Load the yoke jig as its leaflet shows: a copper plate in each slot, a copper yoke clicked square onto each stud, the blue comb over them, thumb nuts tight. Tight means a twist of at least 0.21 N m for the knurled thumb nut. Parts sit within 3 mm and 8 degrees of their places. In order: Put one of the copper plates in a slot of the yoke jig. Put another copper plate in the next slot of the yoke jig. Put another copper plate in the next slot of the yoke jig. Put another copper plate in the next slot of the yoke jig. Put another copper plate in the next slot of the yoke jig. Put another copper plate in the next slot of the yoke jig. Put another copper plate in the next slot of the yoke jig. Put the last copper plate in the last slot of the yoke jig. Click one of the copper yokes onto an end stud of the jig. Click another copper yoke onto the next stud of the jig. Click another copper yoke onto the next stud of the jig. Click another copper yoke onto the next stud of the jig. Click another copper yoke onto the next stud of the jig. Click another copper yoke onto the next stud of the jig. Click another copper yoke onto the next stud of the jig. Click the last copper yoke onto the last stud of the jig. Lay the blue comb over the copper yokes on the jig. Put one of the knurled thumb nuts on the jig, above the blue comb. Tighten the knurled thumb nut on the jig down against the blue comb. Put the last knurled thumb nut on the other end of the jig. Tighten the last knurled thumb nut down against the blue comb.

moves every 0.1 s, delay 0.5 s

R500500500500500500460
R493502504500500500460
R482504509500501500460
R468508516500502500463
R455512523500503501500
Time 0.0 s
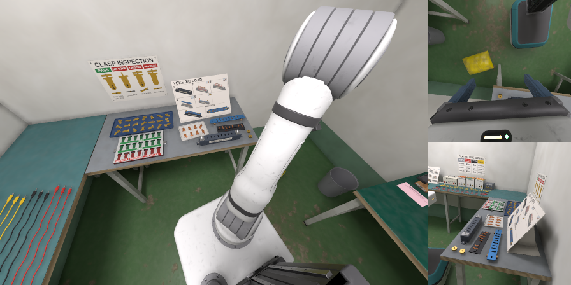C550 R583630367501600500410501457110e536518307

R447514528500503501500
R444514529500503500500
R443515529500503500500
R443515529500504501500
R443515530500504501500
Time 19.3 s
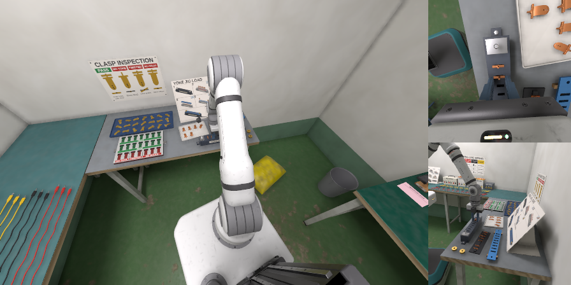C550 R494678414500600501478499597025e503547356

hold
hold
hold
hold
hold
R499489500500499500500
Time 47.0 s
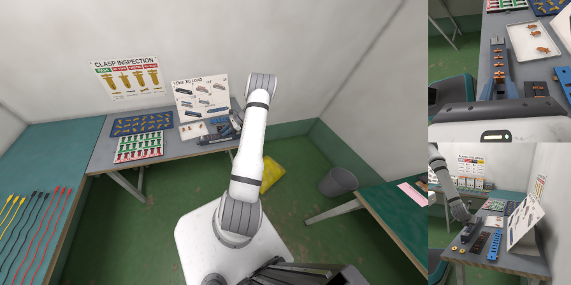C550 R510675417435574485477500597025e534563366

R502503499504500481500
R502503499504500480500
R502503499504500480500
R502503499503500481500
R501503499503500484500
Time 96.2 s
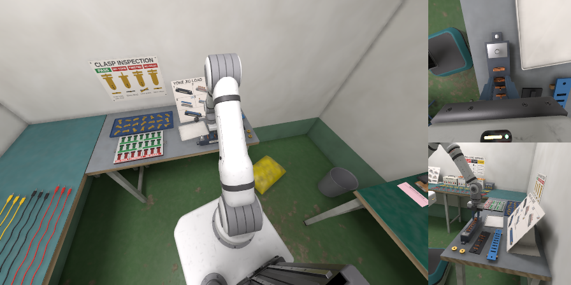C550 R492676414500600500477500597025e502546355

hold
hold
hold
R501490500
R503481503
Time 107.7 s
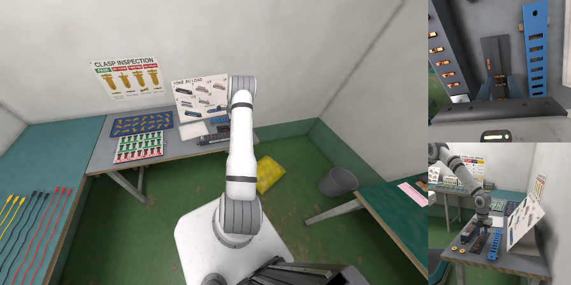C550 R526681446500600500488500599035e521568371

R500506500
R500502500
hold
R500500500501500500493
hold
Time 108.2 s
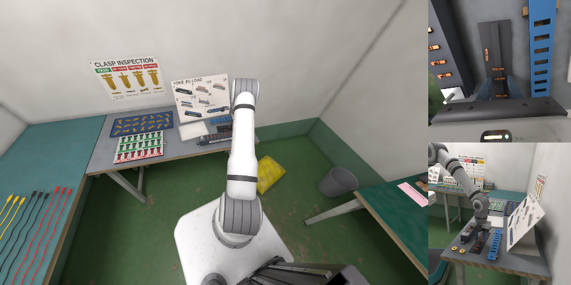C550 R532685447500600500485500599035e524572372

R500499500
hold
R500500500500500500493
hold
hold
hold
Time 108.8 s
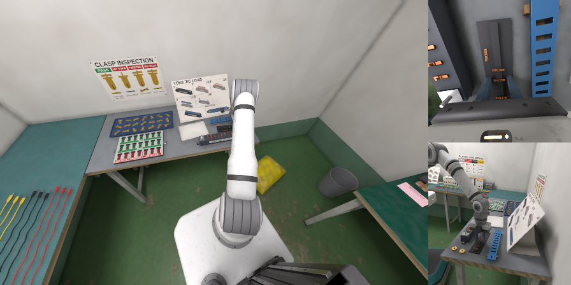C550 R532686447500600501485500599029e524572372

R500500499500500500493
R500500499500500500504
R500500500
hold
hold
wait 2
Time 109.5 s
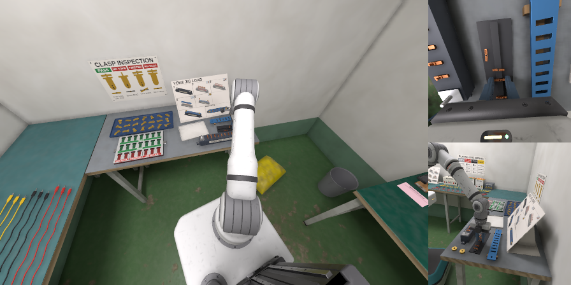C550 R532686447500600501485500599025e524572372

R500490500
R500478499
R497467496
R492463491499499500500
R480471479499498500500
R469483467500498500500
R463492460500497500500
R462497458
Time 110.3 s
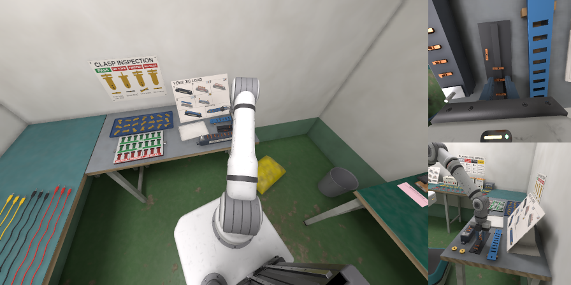C550 R532680446500600501485499599025e524566369

R463500459499497500500
R465501462
R475505472500498501500
R486510484
R494508494
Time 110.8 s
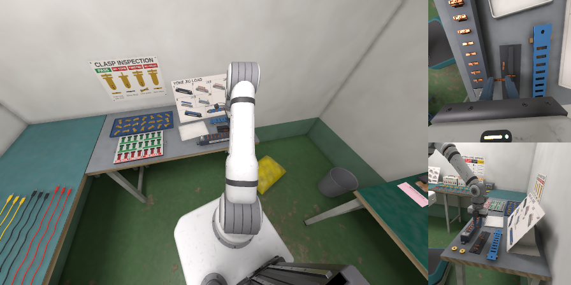C550 R518669432500600501482499598025e515549359

R498503499499500500500
hold
hold
R501503500500501500500
R501507499
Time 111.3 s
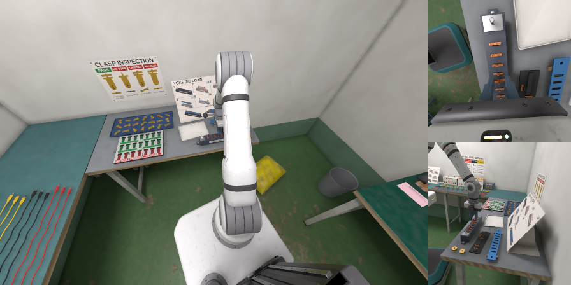C550 R504672417500600501478499598025e509545354

R501508499
R501506500
R500502500
hold
hold
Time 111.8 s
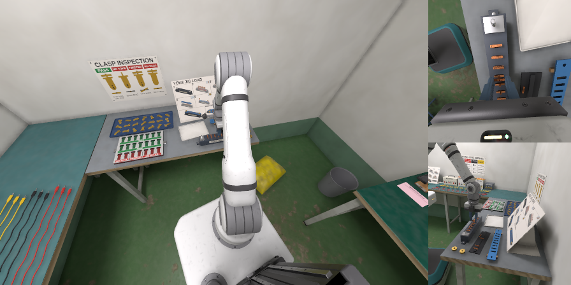C550 R504673417500600500479500598025e509546355

hold
R500504500
R500507500
hold
R500503500
hold
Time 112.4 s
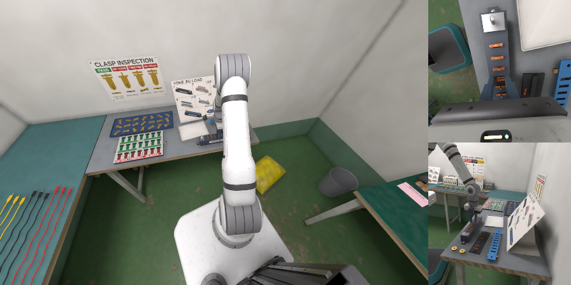C550 R504675417500600500479500598025e509546356

hold
R500499500
R500496500
R500496500
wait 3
R500502500
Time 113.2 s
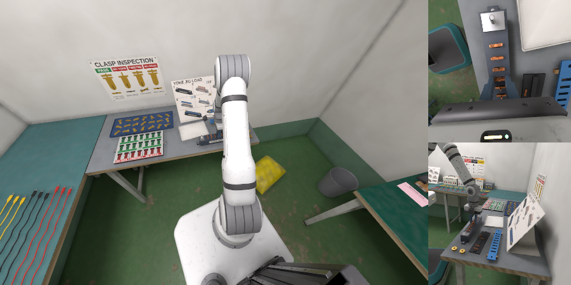C550 R504676417500600500479500598025e509547356

R500504500500500500510
hold
hold
hold
hold
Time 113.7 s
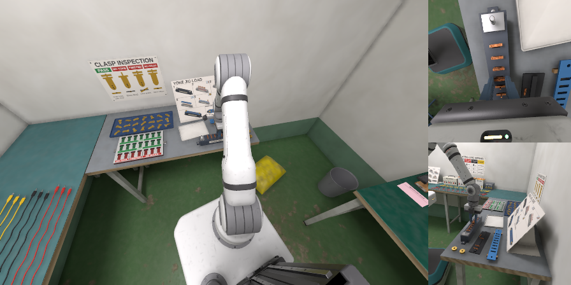C550 R504676417500600500479500598025e509547356

hold
R501488501
R505478506
R517479522501502500500
R529489539500505500500
R535497549500506500500
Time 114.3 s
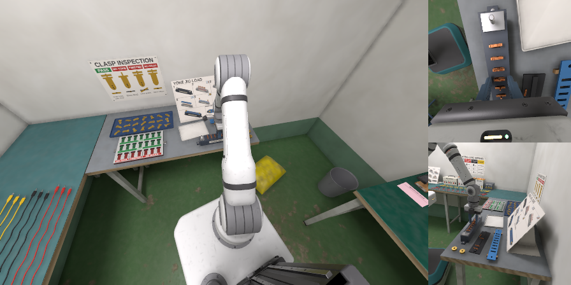C550 R504676417500600500479500598035e509547356

R536501550500506500500
R532510543500505500500
R526522534500504500500
R515529519
R504527506501501499500
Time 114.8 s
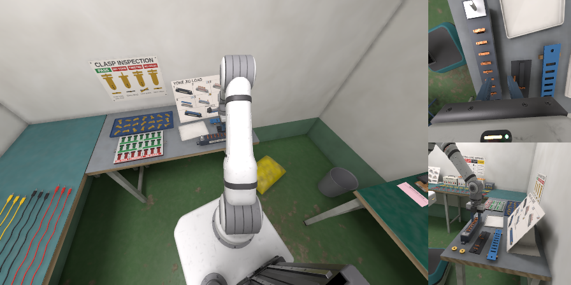C550 R515669431500600500485500599035e515551359

R500516500
hold
hold
hold
R499506500500501500500
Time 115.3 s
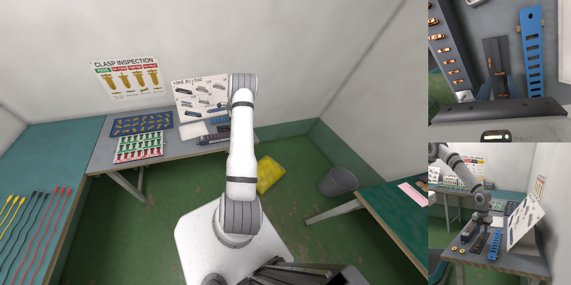C550 R526679446500600499491500600035e521567370

R499511500
R500512500500501500500
R500509500
R500505499
hold
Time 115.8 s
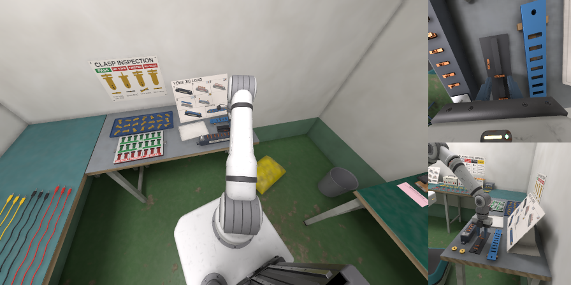C550 R526681446500600500492500600035e521568371

R500500500
R500500500500500500493
hold
hold
R500499500500500500493
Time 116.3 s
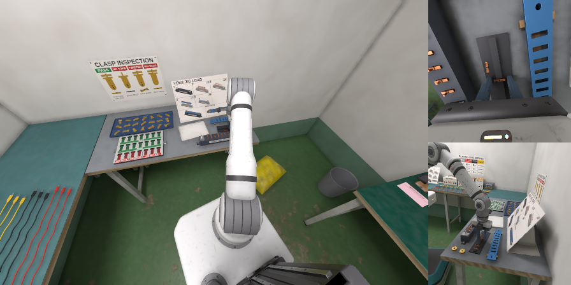C550 R526686446500600500493500600035e521571372

hold
hold
hold
R500500500500500500493
R500500500500500500504
hold
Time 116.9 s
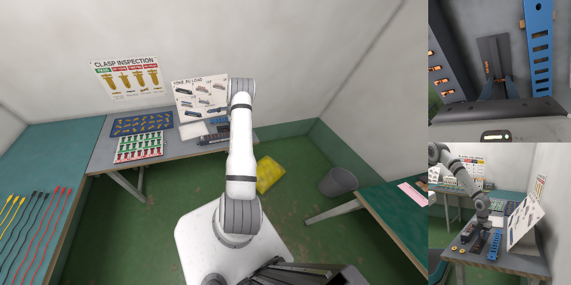C550 R526686446500600500493500600025e521571372

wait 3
R501488500
R500476499
R497465493500499501500
R491463485500498501500
R483471471500496500500
R475485457499493499500
R471495450499492500500
R472500452500493500500
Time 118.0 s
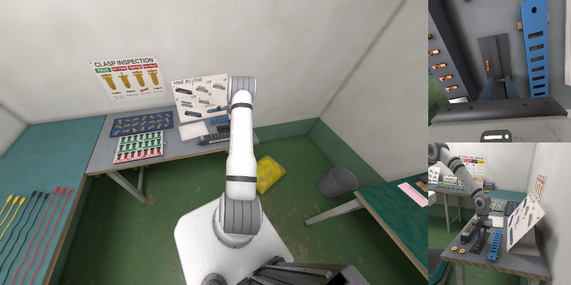C550 R525679445500600500493500600025e520565369

R480506464500495500500
R488510479499497500500
R496508492
R499503498
hold
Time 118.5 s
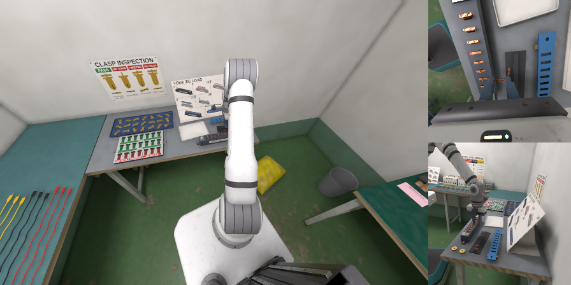C550 R514669426500600500482500598025e514546356

hold
R501504500500501500500
R501507499500502500500
R501507499500502500500
R500505499
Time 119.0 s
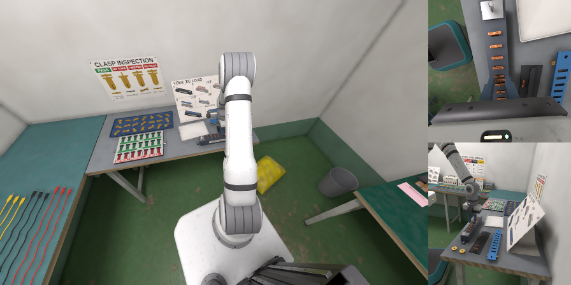C550 R509672418500600500478500598025e512545355

R500503500
R500501500
hold
hold
R500503500
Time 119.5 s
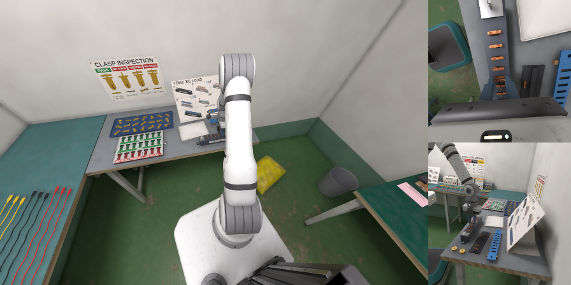C550 R510675418500600500481500598025e512547356

R500507500
hold
hold
hold
R500499500
R500496500
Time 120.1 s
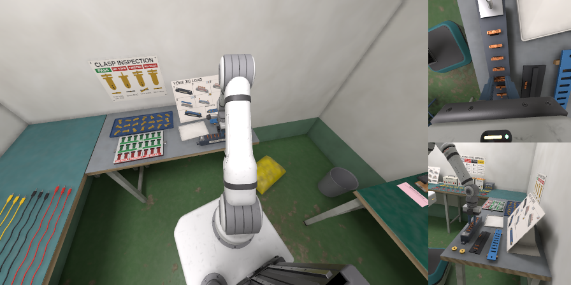C550 R510676418500600500481500598025e512548357

R500496500
hold
hold
hold
R500502500
R500504500500500500510
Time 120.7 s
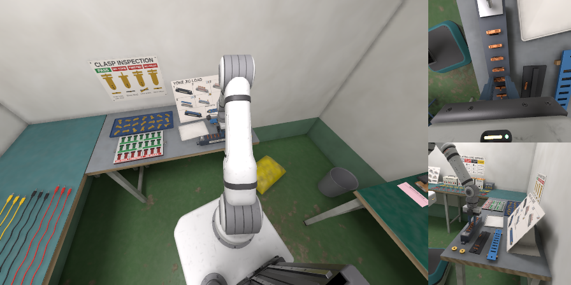C550 R510675418500600500481500598025e512547357

hold
hold
hold
hold
R500500500
hold
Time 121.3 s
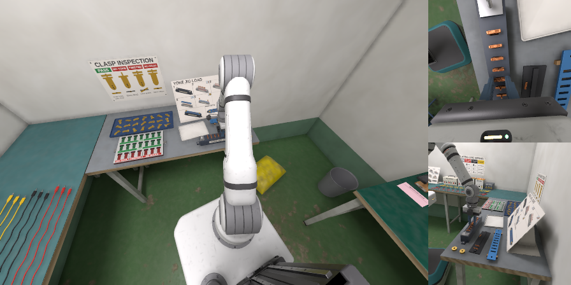C550 R510676418500600500481500598025e512548357

hold
R501489501
R505479504
R518479516
R533487529500501500500
R542495538500502500500
R544498540
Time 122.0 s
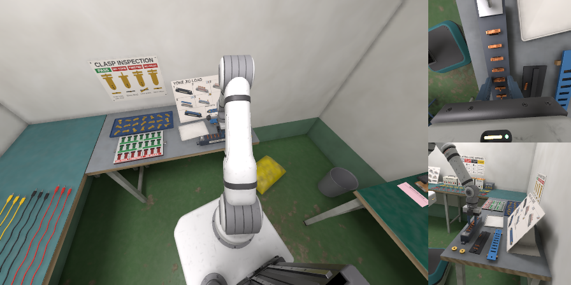C550 R510675418500600500481500598035e512547356

R545500540500502500500
R544503540
R537513534501501500500
R527523525501501500500
R515528513
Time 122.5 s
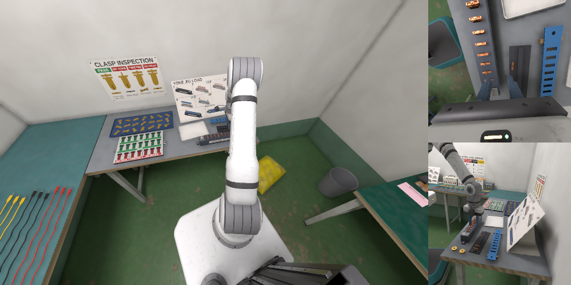C550 R527668433500600500482500598035e521552361

R505526504
R500515500
R499505499
hold
hold
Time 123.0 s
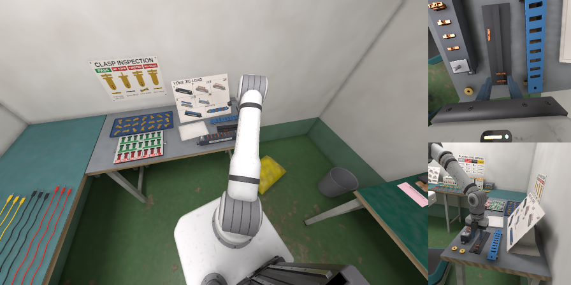C550 R544677448499600500485500599035e530570370

R499504500500503500500
R499509500500506500500
R499511500500505500500
R500510500
R500506500
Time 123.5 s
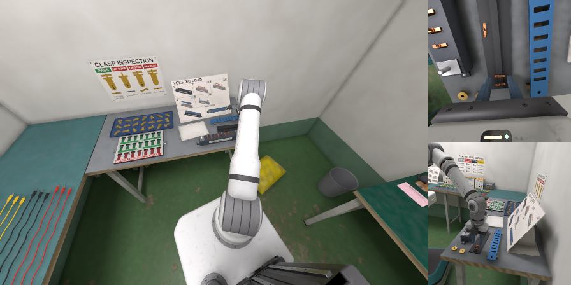C550 R544681448500600500485500599035e530572371

hold
R500500500
R500500499500500500493
hold
hold
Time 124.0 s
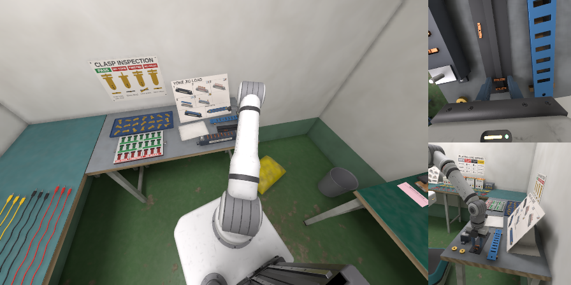C550 R543686448500600500491500600035e531575372

R500499500500500500493
hold
hold
R500500500
R500500500500500500493
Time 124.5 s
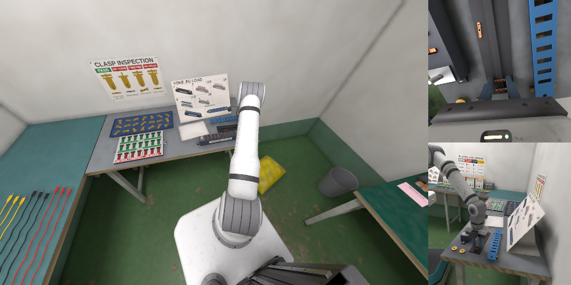C550 R543686448500600500491500600028e530575372

R500500500500500500504
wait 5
R500490500
R500478499
R497467496
R491464491500499500500
R480471479500497500500
R469483467500496500500
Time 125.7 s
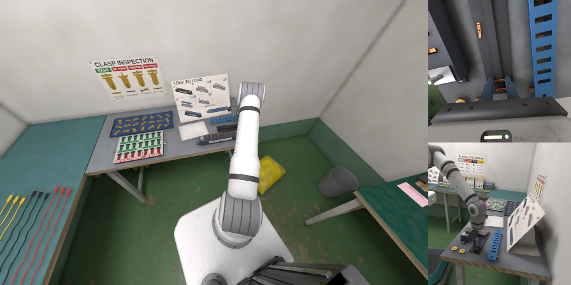C550 R543684448500600500491500600025e530574372

R463492461500495500500
R462497460499495500500
R462500460499495500500
R465501463499496500500
R475506473500497500500
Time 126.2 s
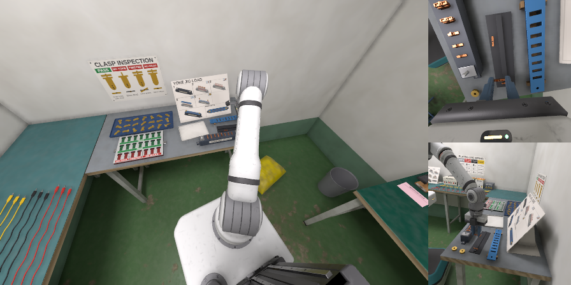C550 R535670440500600501487499599025e525558364

R486510485
R494508494499499501500
hold
R500500500500500500500
hold
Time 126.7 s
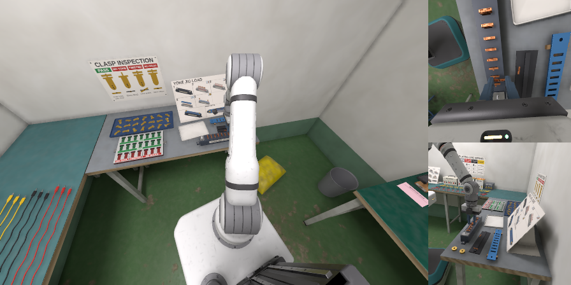C550 R517670421501600501479499598025e516545356

hold
R501503500500501500500
R501507499
R501507499500501500500
R500505500
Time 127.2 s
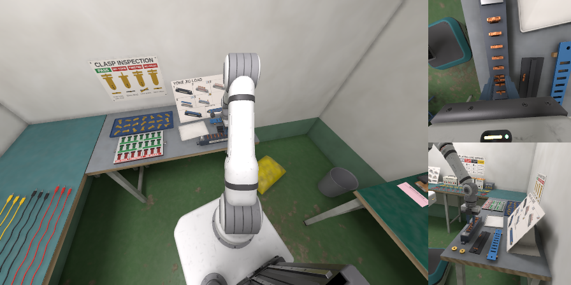C550 R515672419500600500478500598025e515546356

R500503500
hold
hold
hold
R500503500
